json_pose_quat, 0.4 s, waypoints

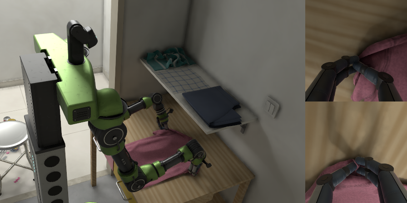R 626 -174 767, 0 0 -100, -93 -36 0, 0, tips 0 -7 142, 12 7 144, -12 6 144. L 643 222 767, 26 13 -96, 14 -99 -10, 0, tips 0 1 141, 12 -2 144, -12 -2 143. Base. Camera -272 -1109 2104, 42 70 -58, 89 -45 10
{"right": {"position": [0.626, -0.174, 0.767], "rotation": [0.002, 0.824, -0.567, 0.001], "gripper": 0.000, "thumb": [0.000, -0.007, 0.142], "index": [0.012, 0.007, 0.144], "middle": [-0.012, 0.006, 0.144]}, "left": {"position": [0.643, 0.222, 0.767], "rotation": [0.060, -0.987, -0.061, -0.135], "gripper": 0.000, "thumb": [0.000, 0.001, 0.141], "index": [0.012, -0.002, 0.144], "middle": [-0.012, -0.002, 0.143]}, "base": [0.000, 0.000, 0.000]}

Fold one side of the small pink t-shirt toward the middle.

{"right": {"position": [0.633, -0.188, 0.768], "rotation": [-0.006, 0.864, -0.504, 0.017], "thumb": [0.000, 0.010, 0.134], "index": [0.012, -0.007, 0.138], "middle": [-0.012, -0.006, 0.138]}, "left": {"position": [0.649, 0.234, 0.766], "rotation": [0.063, -0.987, -0.041, -0.138], "thumb": [0.000, -0.012, 0.133], "index": [0.012, 0.009, 0.138], "middle": [-0.012, 0.009, 0.138]}}
